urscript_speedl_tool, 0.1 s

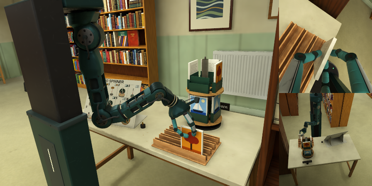R 189 479 802, 39 87 -31, -62 0 -78, 26, tips 0 -21 152, 19 11 152, -18 11 152. Base. Camera 1333, -3 32 95, 100 8 0

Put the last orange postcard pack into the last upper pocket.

speedl(in_tool([0.000, 0.000, 0.000, 0.00, 0.00, 0.00]), a=5)
rq_move(224)
set_thumb([0.000, 0.012, 0.000])
set_index([0.000, 0.000, 0.000])
set_middle([0.000, 0.000, 0.000])
set_base([0.000, 0.000, 0.00])
